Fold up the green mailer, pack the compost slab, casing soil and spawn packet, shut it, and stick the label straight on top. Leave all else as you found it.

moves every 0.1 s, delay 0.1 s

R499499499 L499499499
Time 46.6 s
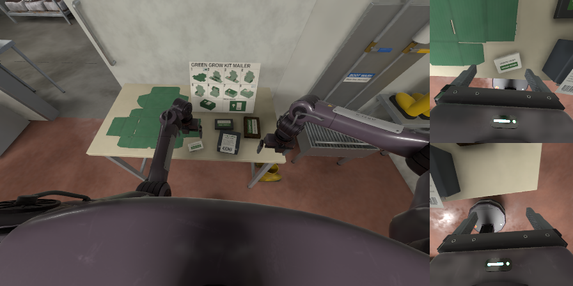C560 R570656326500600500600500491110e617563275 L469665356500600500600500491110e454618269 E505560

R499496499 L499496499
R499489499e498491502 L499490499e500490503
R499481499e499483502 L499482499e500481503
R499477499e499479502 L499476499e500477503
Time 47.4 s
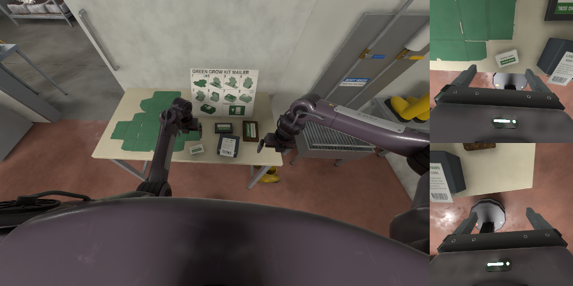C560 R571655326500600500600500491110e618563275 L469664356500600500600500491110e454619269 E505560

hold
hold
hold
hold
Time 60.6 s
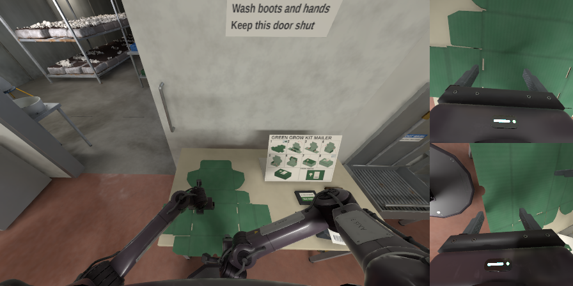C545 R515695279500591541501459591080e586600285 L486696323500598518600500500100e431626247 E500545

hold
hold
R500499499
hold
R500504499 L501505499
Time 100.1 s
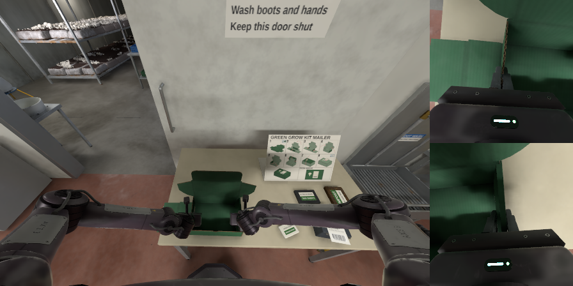C545 R534698314500592539600502497021e604594280 L473701319501587549600500497003e406594284 E500545

R500495501499500501500e503497499
R496496503500499501493
R496498498500499500500
R495496496
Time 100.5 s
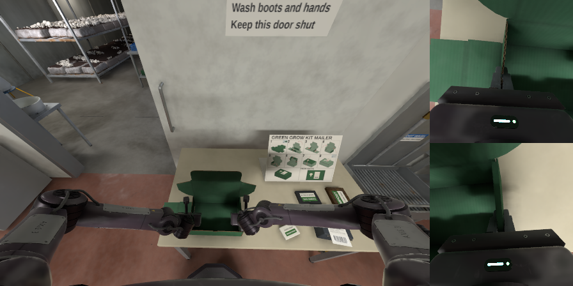C545 R534698312500593538600501497010e604593277 L473701317502587549600499497003e405593281 E500545

hold
R495499497500500502496
R496502496
R496502496500499502504
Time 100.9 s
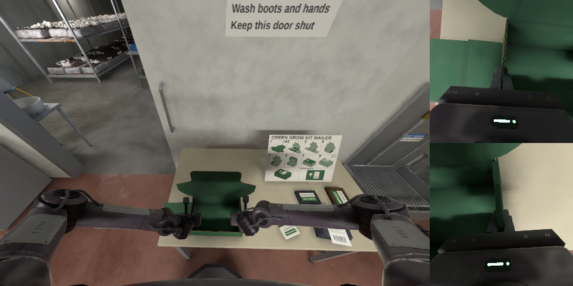C545 R534698312501593538600501496010e603594277 L473701317502587549600499497002e405593282 E500545

hold
hold
R496498497500499501490
hold
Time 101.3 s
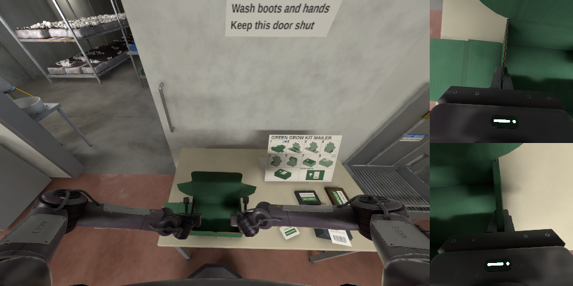C545 R535699311501593538600500496009e603594277 L473701317502587549600500497002e405593282 E500545

hold
hold
hold
hold
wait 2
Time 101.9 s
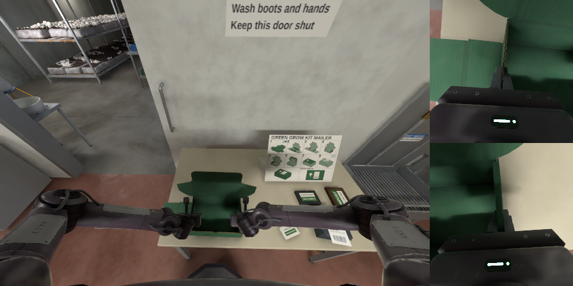C545 R535699311501593538600500496009e603594277 L473701317502587549600500497003e405593282 E500545

hold
R496502499
R496506499
R496514499
R496523499
R496526499
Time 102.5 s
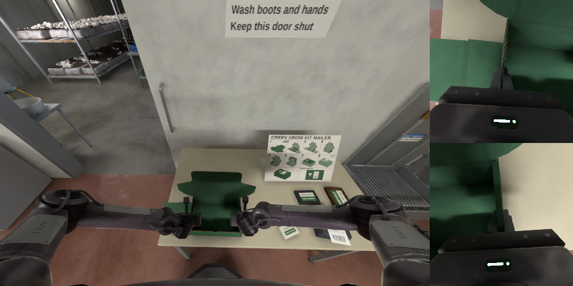C545 R534700313501592539600500496009e603595279 L473701318502587549600500497003e405594283 E500545

R497524499
hold
hold
R496508498 L501501501500499500511
R496498498e501497502 L501499501
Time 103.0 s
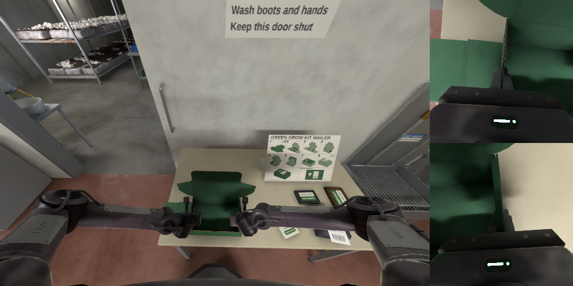C545 R534702313501592539600500496009e602596279 L473701318502587549600500497003e405594284 E500545

R495496498 L501487501498500496500
R495496498500499502500 L500473501496500492500
L496463497495501489500
L490460496494502487500e466470484
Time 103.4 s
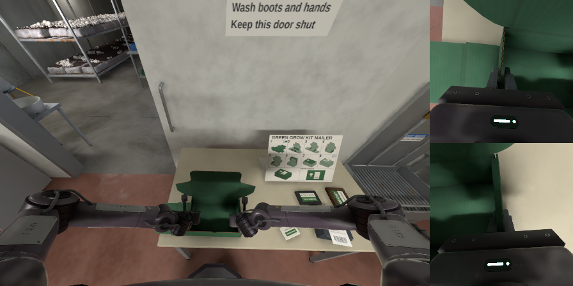C545 R533700311500593538600501497009e602595276 L473695317507589546600494497014e400590279 E500545

L474472495493502486500e464467477
L458488496492502485500
L448498495492502485500
L445500496493502485500
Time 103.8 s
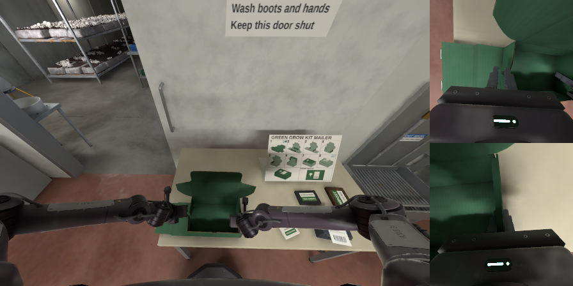C545 R533700311500592538600502497009e603595277 L463684316527589536596473496014e384577269 E500545

L446501494493503485500
R500500499500500501500 L447502494493502485500
R501500499500500503500 L448505497495501486500
R502500499500500506500 L454511499498501487500
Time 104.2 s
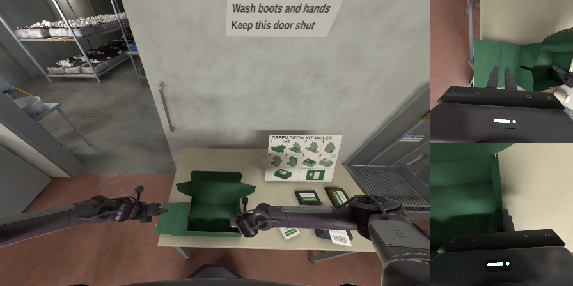C545 R534700311500592538600502497009e603595277 L442684314545585527589454497014e377569255 E500545

R502500499500500510500 L475522500500500490500e506513510
R503499499501500512500 L499530499500500495500e511520518
R503499500501500509500 L517517499
R502499500501500506500 L525498497500500500500
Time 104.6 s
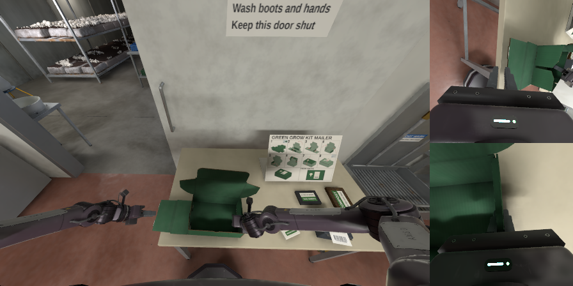C545 R534700311488592538599514497009e608592275 L427693315559577524579439498014e379573257 E500545

L519486498
L510482498
R499499498500500497500 L508481499
R499500499500500494500 L511482499500500500517
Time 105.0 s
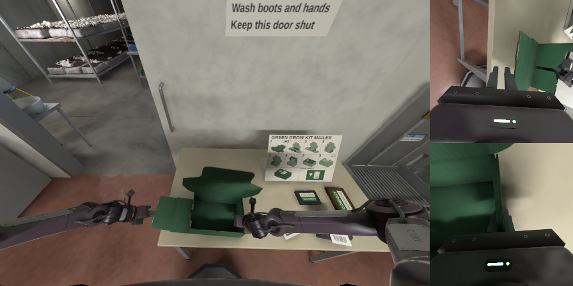C545 R534700311483591539598520497009e609591274 L433689314559577524580439498013e377572256 E500545

R499500500500500492500 L513485500
R500500499500500491500e487505509 L515488499500500500540
R500500499500500492500 L518491498500500500540
R500499500500500493500 L521492498500500500540
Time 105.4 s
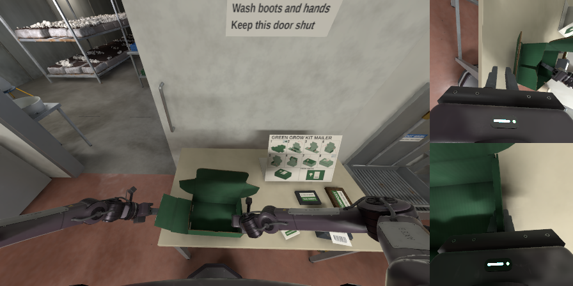C545 R534700311493592538600509496009e606593276 L439683314559577524580439498024e376569254 E500545

R500499499500500496500 L525492498500500500540
L528490498501500500527
R500500499500500500500 L532490498501500504500
L535491498500500507500e506502516
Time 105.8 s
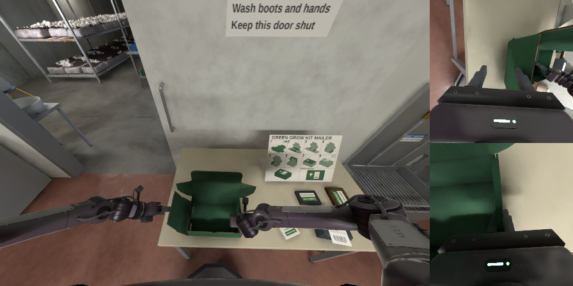C545 R534700311499592538600502497009e603594277 L449679313559577524579439498072e377570255 E500545

L537494498
L536499498
L534506498
L532511498500501501488
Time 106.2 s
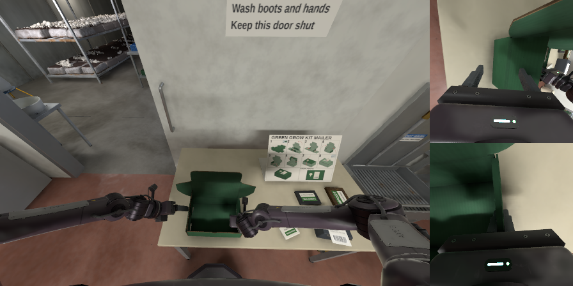C545 R533700311499592538600502497009e603595278 L464677313554580524583445498080e379572261 E500545

L530514498500501503500
L527514498501500506481
L517512498501500509500
R499498499 L509509498500500511500e515506519
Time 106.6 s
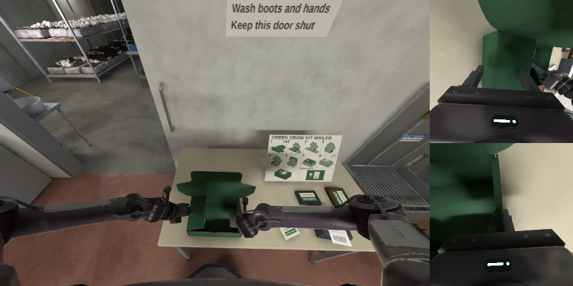C545 R534701311500593538600501497009e603595278 L476683313550583524586449497079e386580269 E500545

L504508499500500511500e515504519
L505508499500500511500
L504509498500500512500
L503510499500500512500
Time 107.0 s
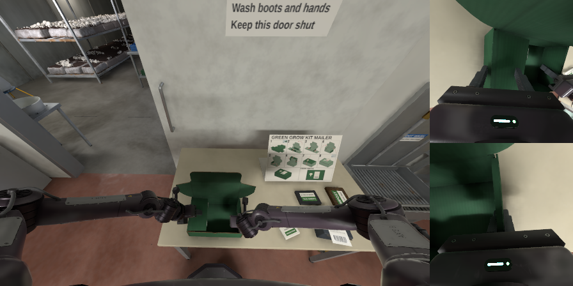C545 R534700311501592539600500497009e602595278 L478686313535590525593464497061e392582277 E500545

L502511499500500511500
L501512499500500512500
L500514499500501514500
L499516499501501515500
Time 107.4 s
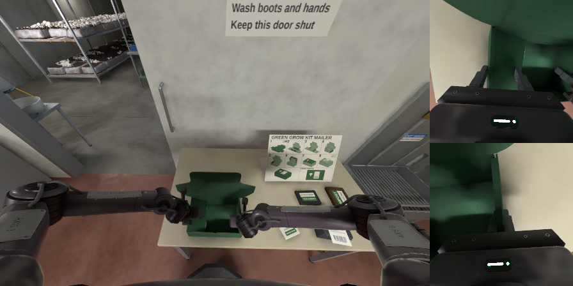C545 R534700311501592538600500497009e602595278 L478690312520595525598480497061e400585283 E500545

L499512499501500510500
L499505499500499503497
L499502499500500500496
L498501498500500500509
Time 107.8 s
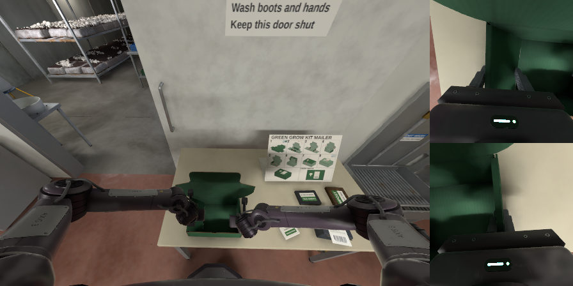C545 R533700311501592538600500497009e602595277 L478694312503597526600498497061e408589287 E500545

L499501498
hold
hold
hold
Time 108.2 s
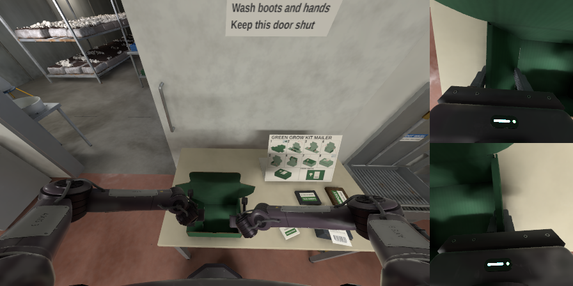C545 R534700311501592538600500497009e602595278 L478694312503596526600498497057e409590287 E500545

hold
L499501499
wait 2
L496504500501500501490
L492508500503500503490e503500502
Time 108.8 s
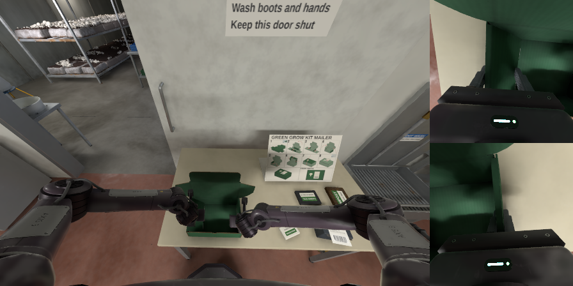C545 R533700311501592538600500497009e602595278 L478694312503596526600498497060e409590287 E500545

L490509501506500503460
L490506502507500501460
L491503500506500500465
L494500499504500500500
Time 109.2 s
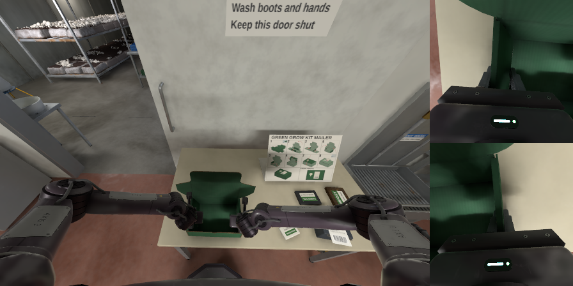C545 R533700311500593538600501496009e602595277 L475697313500595532600501497037e408589286 E500545

L495500499503500501500
hold
hold
L500501499501500502491
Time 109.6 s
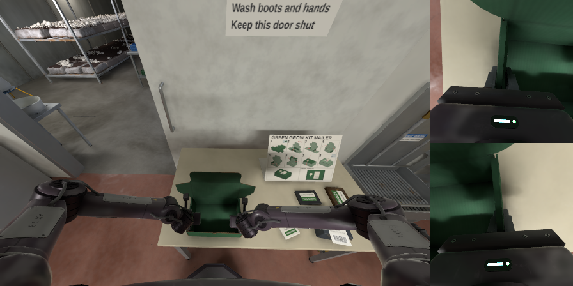C545 R534700311501592538600501497009e602595278 L473697313502593537600499497017e406588286 E500545

L501501499500500502493
hold
hold
L501502499
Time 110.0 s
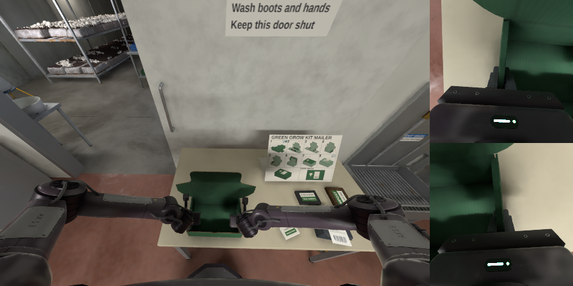C545 R534700311501592538600500496009e602595277 L473697313501593537600500497012e406588285 E500545

L502509500501500501490
L502516500
L502524500500500501497
L501530499
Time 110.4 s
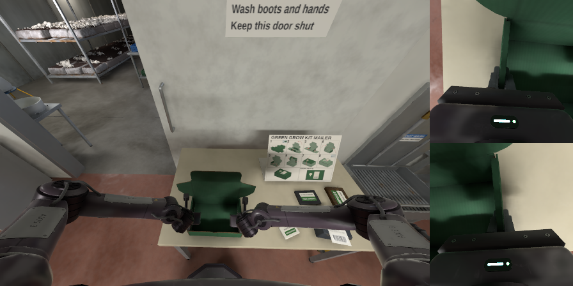C545 R534701312502592538600500496009e602595279 L473698315502593538600500496010e406589287 E500545

L501528499500499501496e515512503
hold
L501518499
hold
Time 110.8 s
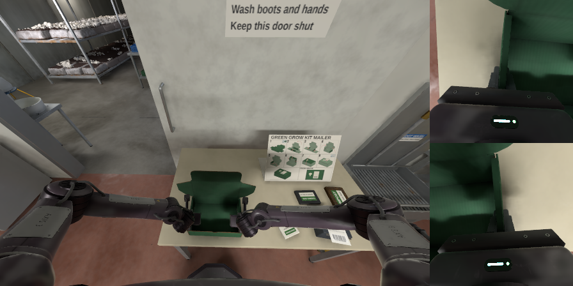C545 R534701312501592538600500496009e602595279 L473702315501593537600500496009e408590288 E500545

hold
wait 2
R495497499 L500509498
R495496500 L501502498
R502496503 L508501500
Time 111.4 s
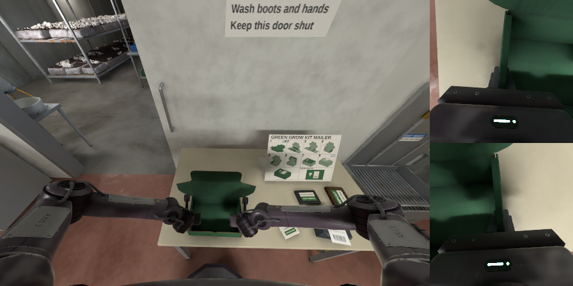C545 R534700312501592538600500496009e602595278 L472701314501593537600500497009e408590287 E500545

R511496507500499502500 L517500505
R520497510 L526501508501499501500
R526497514500498503500e514484498 L532501511e530511509
R528498516e514483498 L534501513501499501500e533511509
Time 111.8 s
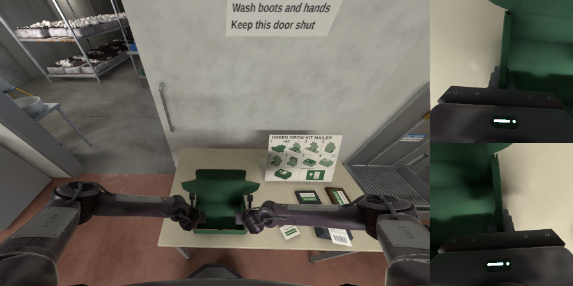C545 R542700315501592538600500498009e606592277 L480701317501593537600500498009e412593287 E500545

R526498517 L532501514501499501500e532511507
R521498514499498502500 L527501511e528510505
R515497510500499502515 L521501508501499500515e523507503
R507497504500499502500 L513501503
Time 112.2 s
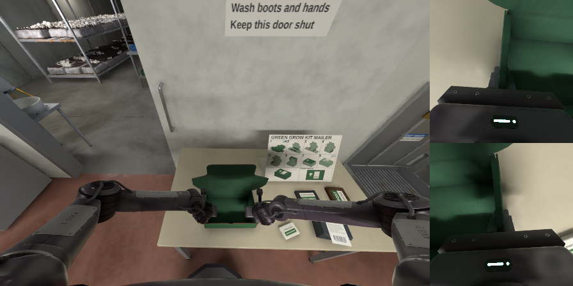C545 R552700321500592538600500499009e610586275 L491702322500593536600501500009e423597290 E500545

hold
R496498499
hold
L499502499
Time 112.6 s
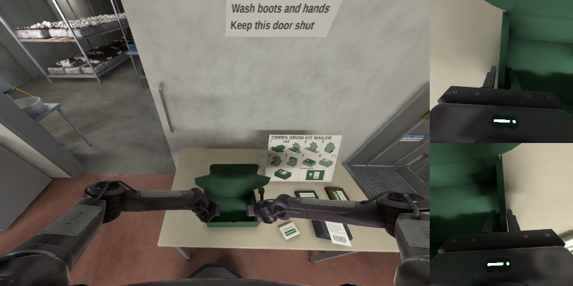C545 R554700323498592538600502500024e612585275 L494702323500593537600500500024e426598290 E500545

hold
hold
hold
hold
R500490497 L499492497
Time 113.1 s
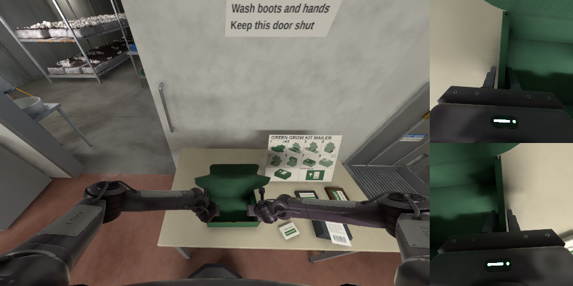C545 R554700323498592538600502500024e612585275 L494702323500593537600500500024e426598290 E500545

R500479495 L500480495
R500469494 L500468493
R500463492 L500462491e491493502
R500461491 L499459491e493493503
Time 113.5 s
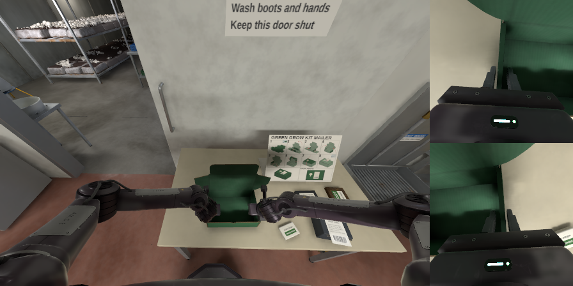C545 R554690320498592538600502500024e615582272 L494692320500593537600501500024e423597289 E500545

R501463490499500500500 L500462492e496496502
R510475479494500500500 L499477495
R520487468488500500500
R524493463486500499500e511485487
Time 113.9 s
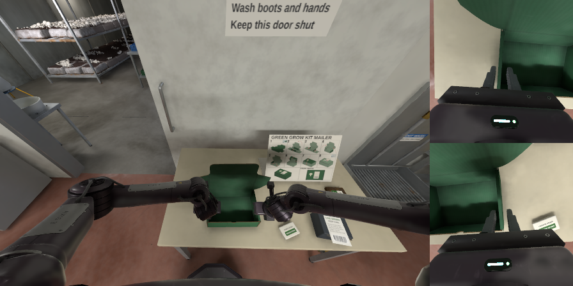C545 R556677315498594535600502500024e622574267 L495679318500593537600500500024e420594290 E500545

R524493462486500499500 L500499499
R524493461485500499500
R523493462485500500500
R519494468488500500500 L499500499
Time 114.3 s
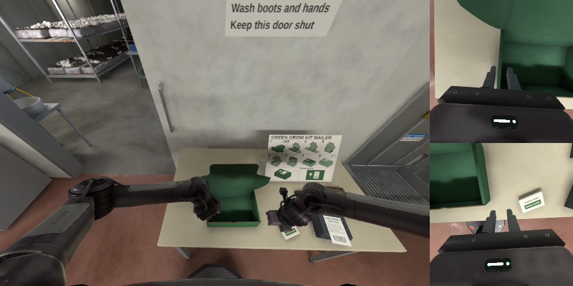C545 R568674297498599511600502500024e627568259 L494679318499593537600501500024e420594290 E500545

R515496475491500499500
R508498486495500499500
R501499495
hold
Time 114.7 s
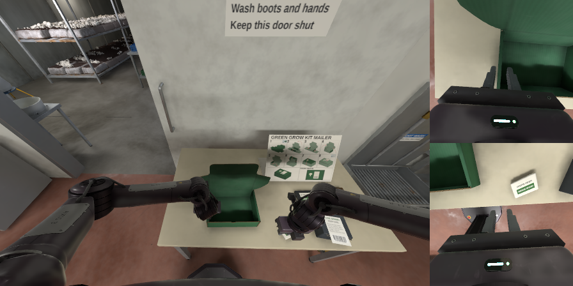C545 R574672289499600501600501500024e629565254 L494679319499593537600501500024e420594291 E500545

hold
B500499500
B502493505
B504482516
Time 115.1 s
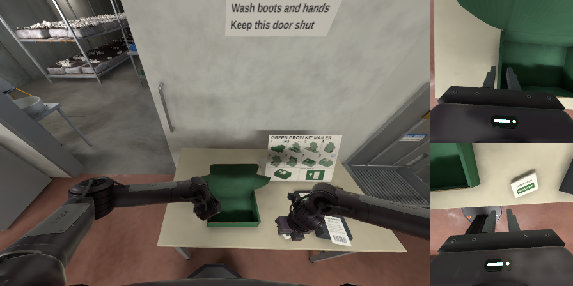C545 R574672288499600500600501500024e629565254 L495679319499593537600501500024e421594290 E500545

B508470527
B511460536
B513454542
B513452544
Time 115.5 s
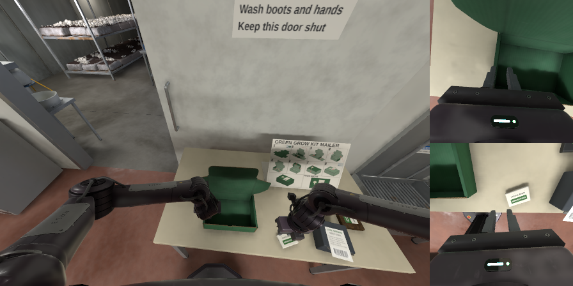C545 R575672289499600501600501500024e628565252 L495679319500593537600500500024e420594292 E500545

B513453543
R497498498500500500500 B512457540
B510465533
R497498499 B507476523
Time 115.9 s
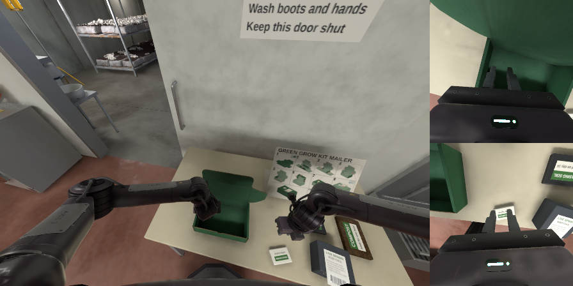C545 R573672288498600500600502500024e626565252 L494679318499593537600501500024e418594291 E500545

B503488512
hold
hold
R498499498
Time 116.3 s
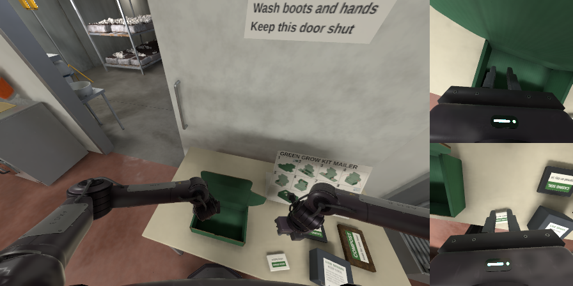C545 R573672288499600500600501500024e628565254 L493679318499593537600501500024e419594290 E500545

hold
hold
hold
hold
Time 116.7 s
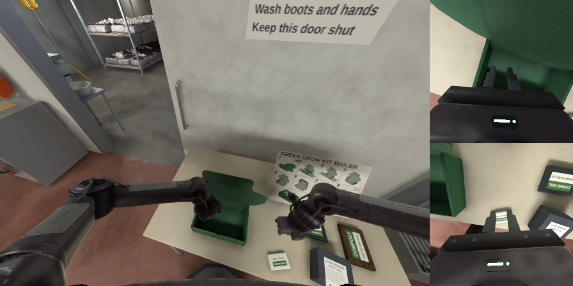C545 R574672289499600500600501500024e629565254 L495679319499593537600501500024e420594290 E500545

hold
hold
R501499499500500500540 L496499499
R514503498500501500540 L485497499497500500500
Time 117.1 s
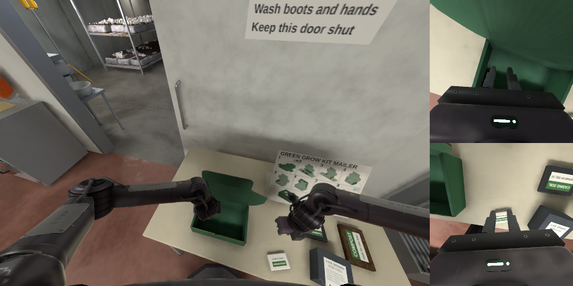C545 R574672288499600500600501500024e629565254 L494679318499593537600501500024e420594290 E500545

R530506497500503500540 L470496498494500500500
R543509496500505500540 L455494497491500500500
R552511495500505500540 L444493496489500499500e458478486
R556512494500505499540 L440492496488500499500
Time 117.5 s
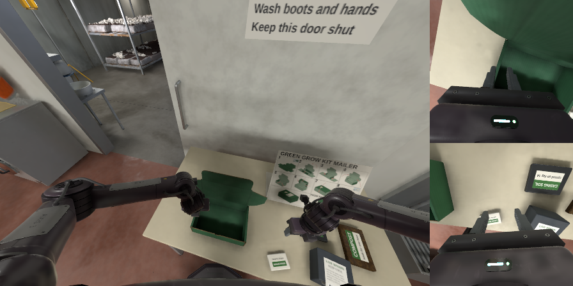C545 R589676287498600500600502495065e631562246 L479677318499596527600501500024e410591287 E500545

R556512495500506499537 L440493496488500500500
R557512496501506500500 L441493497488500500500
R557512496501505500500 L443493497488500500500
R557512495500505499500 L451494497490500500500
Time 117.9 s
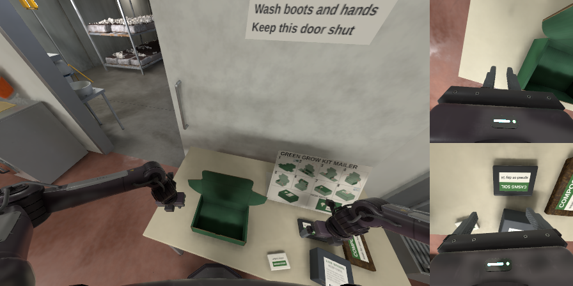C545 R614681286499600500599501486110e633558237 L454674317500600509600500500024e393581279 E500545

R557512495500506499500 L462495497493500500500
R556511495500506499500 L479497498496500500500
R556511495500505499500 L493499499
R557512495500505500500
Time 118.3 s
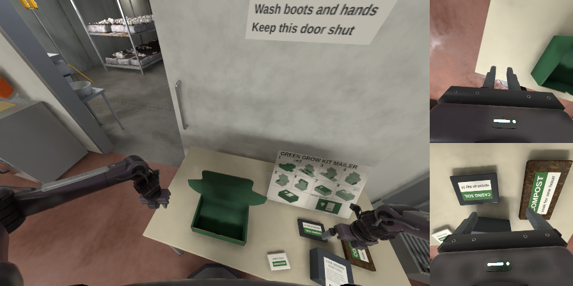C545 R640687284500600500598500478110e633558237 L441672316500600500600500500024e387576273 E500545

R555512496500506500500
R547510496500505499500
R536506497500503499500
R519502497500502499500e497506511
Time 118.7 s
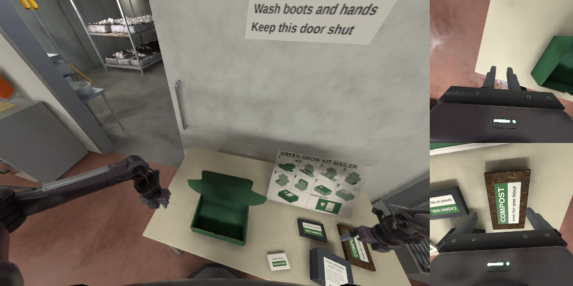C545 R662692282499600500596501471110e632564242 L440672316500600500600500500024e386576273 E500545

hold
hold
hold
R499507499
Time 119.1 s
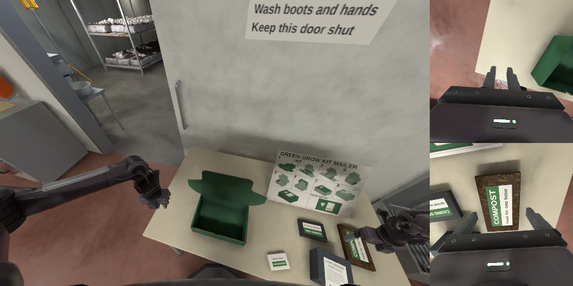C545 R665693282500600500595500470110e631565245 L440672316500600500600500500024e386577273 E500545

R498515500
R497518500500501500500
R499517500500501500493
R499514499
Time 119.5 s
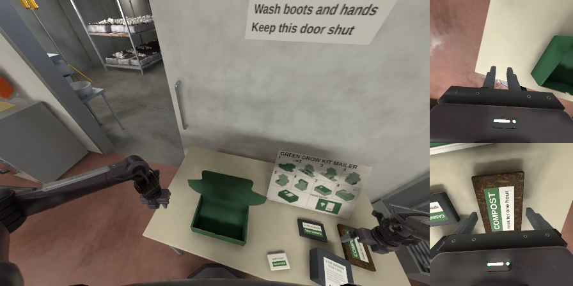C545 R664698282500600500595500469110e630569248 L440672316500600500600500500024e386577273 E500545

R498511499
R499506499
hold
R499499499500500499493
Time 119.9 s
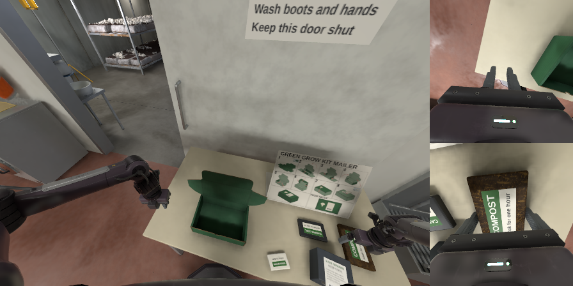C545 R665704282500600500595500469103e628574251 L440672316500600500600500500024e386577273 E500545

hold
R499499499500500500493
R499499499
hold
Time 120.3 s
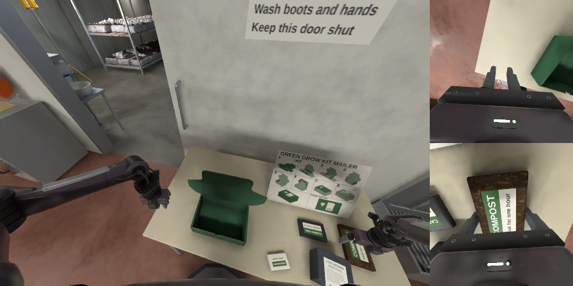C545 R664704282500600500595500469100e628574251 L440672316500600500600500500024e386577273 E500545

R499499499500500500504
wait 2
R499485499
R499470499500499500500
R495461498501493499500
R488461497501486500500
